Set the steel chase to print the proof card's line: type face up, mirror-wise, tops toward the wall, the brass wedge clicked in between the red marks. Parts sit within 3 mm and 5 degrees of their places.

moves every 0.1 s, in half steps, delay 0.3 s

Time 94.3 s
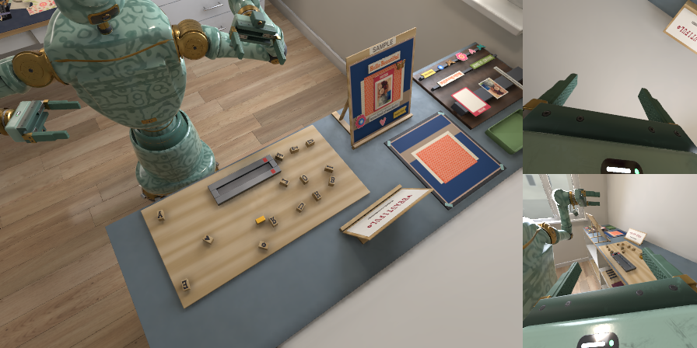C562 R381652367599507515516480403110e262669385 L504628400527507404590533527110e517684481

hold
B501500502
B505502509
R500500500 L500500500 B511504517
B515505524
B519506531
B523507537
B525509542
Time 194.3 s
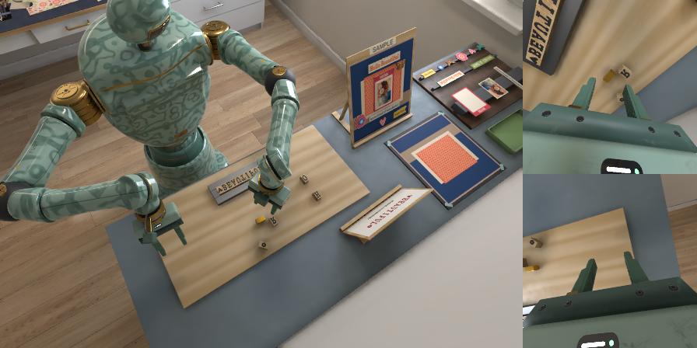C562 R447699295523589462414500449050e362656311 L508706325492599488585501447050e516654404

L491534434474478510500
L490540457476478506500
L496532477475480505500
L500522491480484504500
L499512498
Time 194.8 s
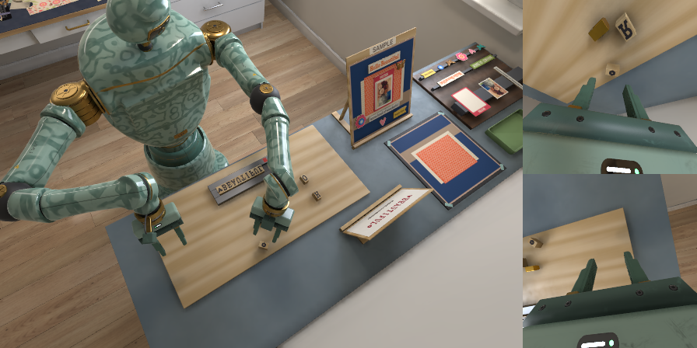C562 R447699294523589462414500449050e362656311 L506712305486592464594500466050e508663398

L498506501
L498504501498500501500
hold
hold
L498498501
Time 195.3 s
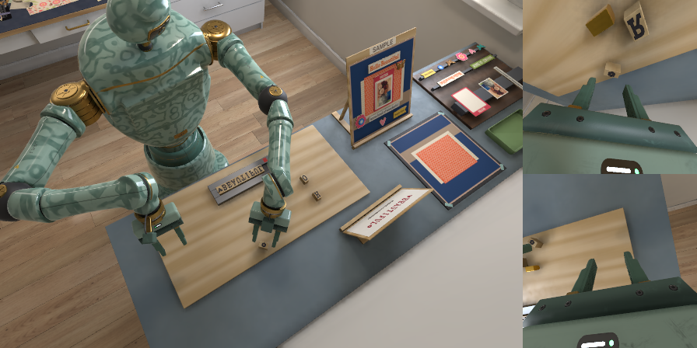C562 R446699294523589462414501449050e362656311 L506716304487588454596500473050e513667402

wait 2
L499512503499502498500
L499526503499504498500
L499530503
L498526501
L498518501
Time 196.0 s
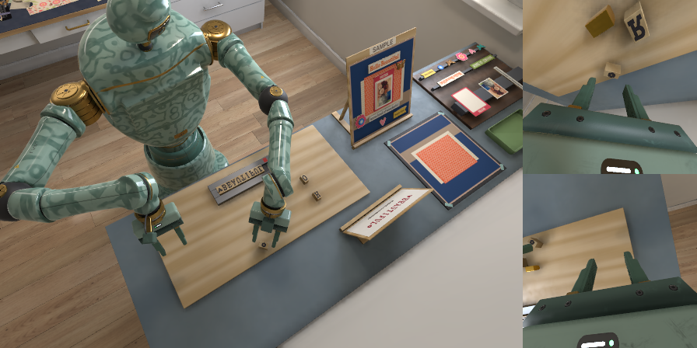C562 R447699295523589462414501449050e362656311 L506718304487588454596499472050e514669402

L500510500
hold
hold
L499500503500500500460
L499500503500500500460
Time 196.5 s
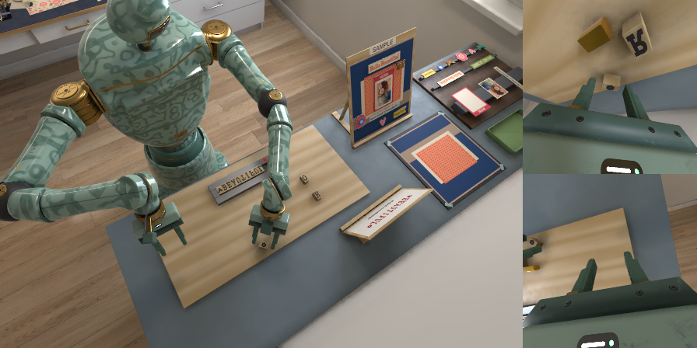C562 R447699295523589462414500449050e362656311 L506723304487588454596499471050e513672402

L500498500500500500460
L500498500500500500490
L498498501500500500490
L499498503500500500490
hold
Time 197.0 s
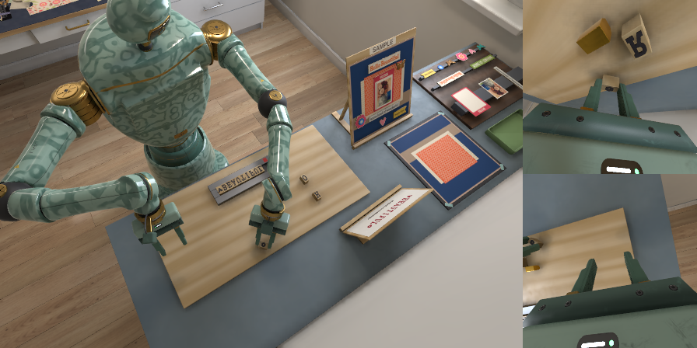C562 R447699295523589462414500449050e362656311 L506723304486588454596500471029e513672402

hold
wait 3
L498478501
L499454503
L499430519500508500500
L500420541500516500500e540468531
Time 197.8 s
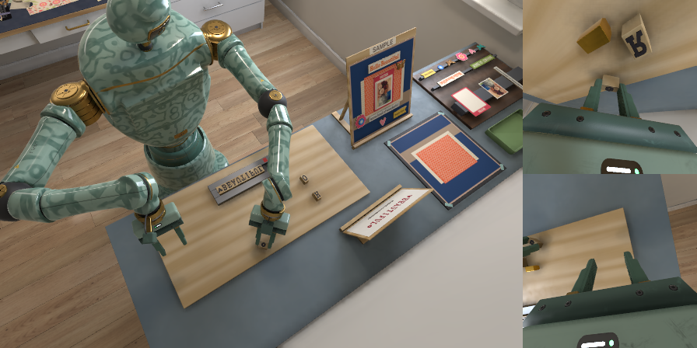C562 R447699295523589462414500449050e362657311 L506723304486588454596500471029e513671402

L503434571501522502500
L505462596501526502500
L506484609501528502500
L504494614501530502500
L504498614503530501500
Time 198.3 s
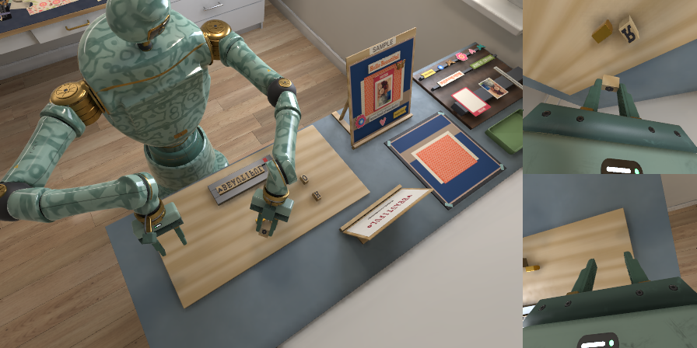C562 R447699295523589462414501449050e362656311 L507706315482588456592499460029e526664415

L505500612503528501500
L504502614503528501500
L504502614502530503500
L504504614501530502500
L501512609503528501500
